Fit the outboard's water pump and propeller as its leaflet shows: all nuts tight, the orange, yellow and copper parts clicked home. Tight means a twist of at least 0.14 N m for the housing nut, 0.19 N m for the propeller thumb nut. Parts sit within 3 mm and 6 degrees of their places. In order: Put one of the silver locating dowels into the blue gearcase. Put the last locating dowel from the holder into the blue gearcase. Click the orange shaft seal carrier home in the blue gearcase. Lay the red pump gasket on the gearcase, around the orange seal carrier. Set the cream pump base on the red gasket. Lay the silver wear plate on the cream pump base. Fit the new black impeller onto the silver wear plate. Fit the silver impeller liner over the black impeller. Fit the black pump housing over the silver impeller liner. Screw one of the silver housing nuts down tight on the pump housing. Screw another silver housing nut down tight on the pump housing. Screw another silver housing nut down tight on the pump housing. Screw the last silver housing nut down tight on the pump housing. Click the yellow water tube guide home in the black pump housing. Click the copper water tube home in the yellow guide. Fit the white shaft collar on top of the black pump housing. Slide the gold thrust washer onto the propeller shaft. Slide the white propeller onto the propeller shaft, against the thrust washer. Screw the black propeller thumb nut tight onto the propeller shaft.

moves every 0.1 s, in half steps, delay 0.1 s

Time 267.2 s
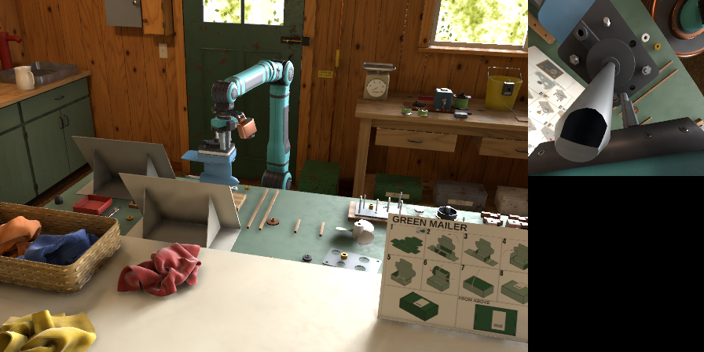C523 R467667703500600500552500586017

R502496505500396500500
R501498503500424500500
R501498503500472500500
R502498501500518500490
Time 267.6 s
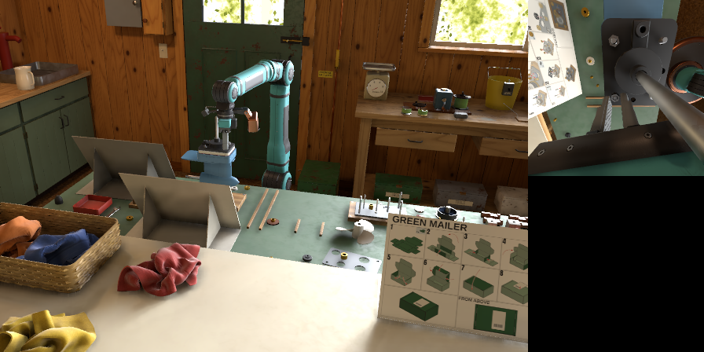C523 R467667703500600500492500600017

R500498500500568500500
R501498498500604500500
R499498497500624500500
R499498497500628500500
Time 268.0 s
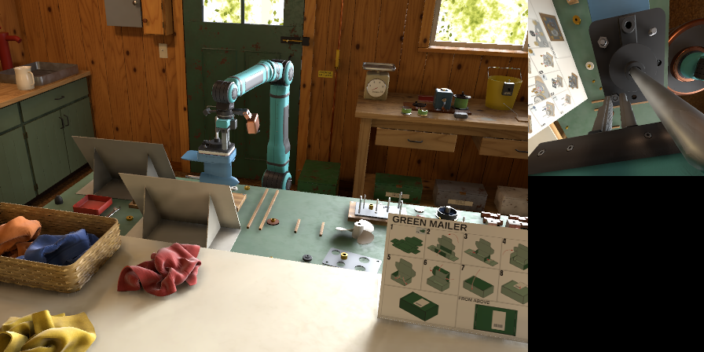C523 R467667703500600500538500592014

R498498499500628500500
R497498501500626500500
R497498501500626500500
R497498503500624500500
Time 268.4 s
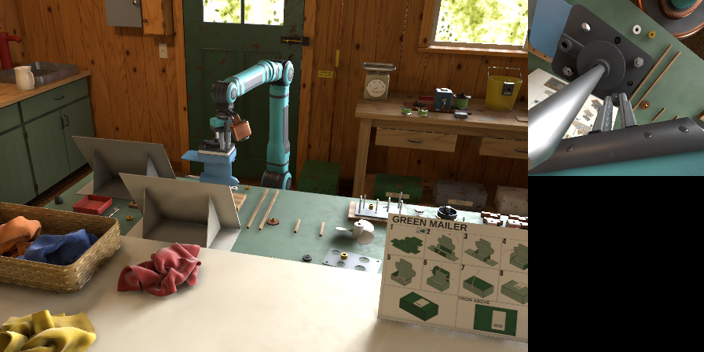C523 R466667702500600500594500534014

R498498504500604500500
R500498504500576500500
R503498503500528500500
R503498503500482500510
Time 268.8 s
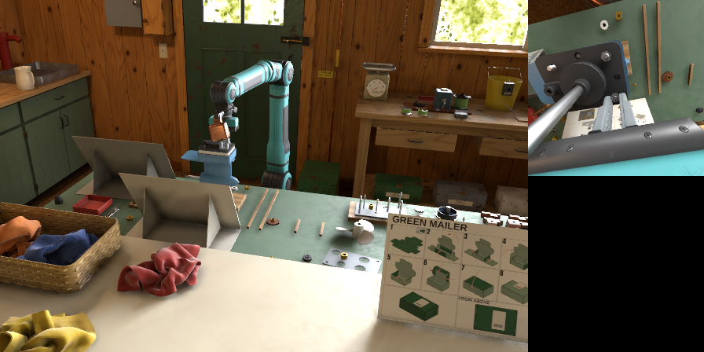C523 R465667702500600500596500473014

R505498502500432500503
R507498503500396500500
R507498503500378500500
R505498502500372500500
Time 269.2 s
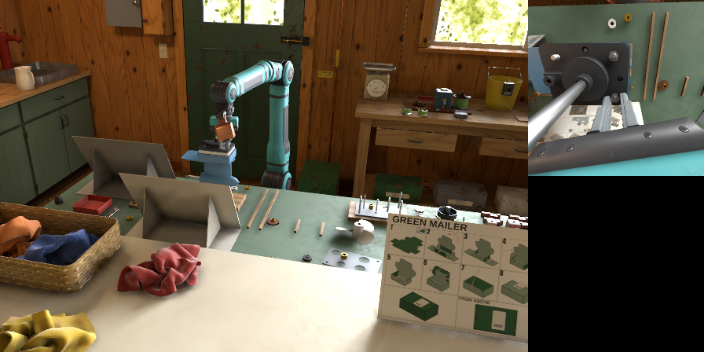C523 R466667702500600500598500519017

R505496504500372500500
R505498504500372500500
R504498506500374500500
R502498505500376500500
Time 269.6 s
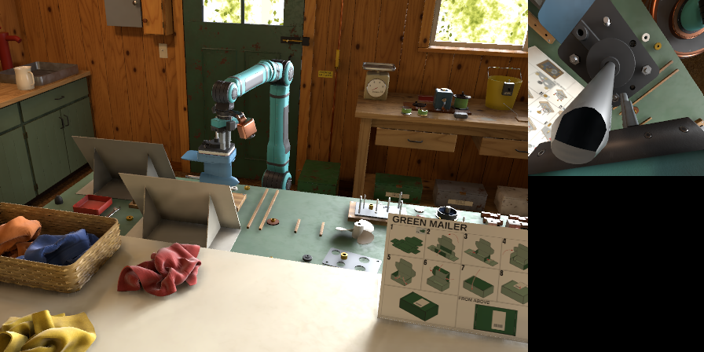C523 R467667703500600500552501585017

R502496505500396500500
R500498504502424501500
R501498503502472501500
R502498501501518498490
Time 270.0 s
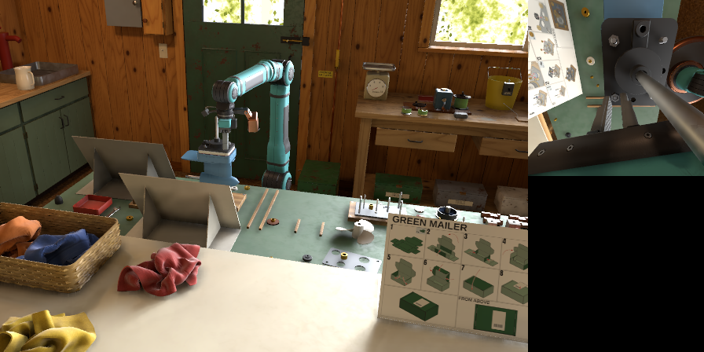C523 R467667704500600500493500600017

R501498498501568498500
R501498498500604500500
R499498497500624500500
R499498497500628500500
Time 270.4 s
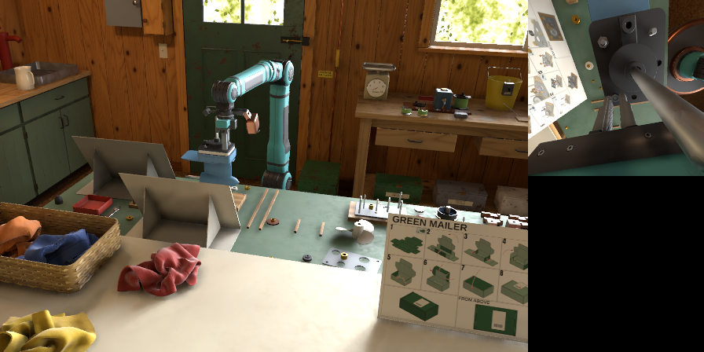C523 R467667703500600500538500593012

R498498499500628500500
R497498501499626502500
R497498501499628502500
R497498503499624502500
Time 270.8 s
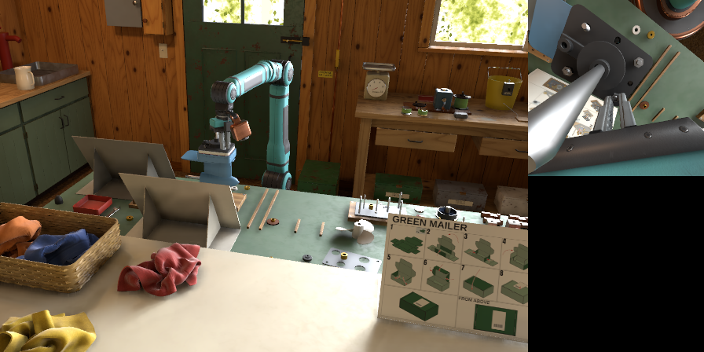C523 R466667702501600500594499534012

R498498504499604502500
R500498504499578502500
R501498503500544500500
R503498503500518500500
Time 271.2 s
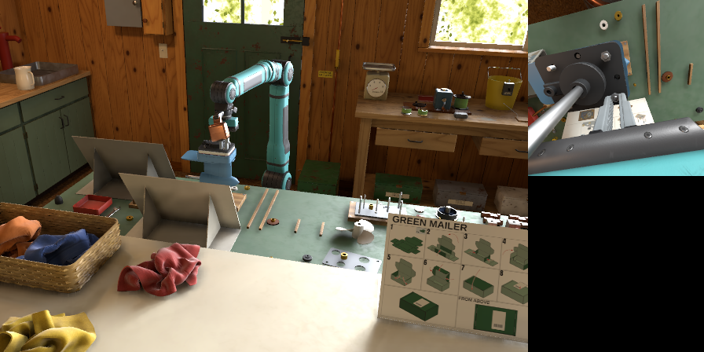C523 R465667702500600500596500471012

hold
hold
R503498503500484500500
R505498504500462500510
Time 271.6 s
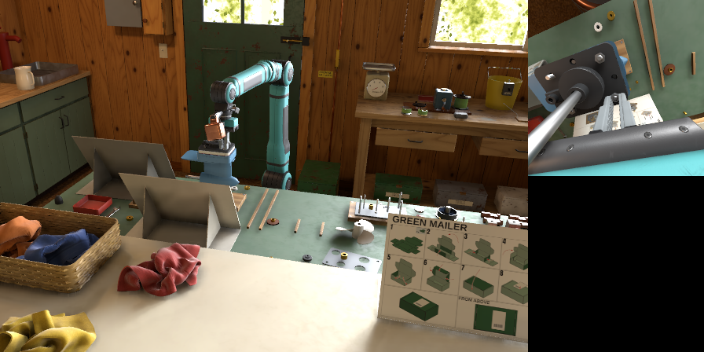C523 R465667702500600500595500468012

R505498502500426500505
R507498503500396500500
R505498502500378500500
R505498502500372500500
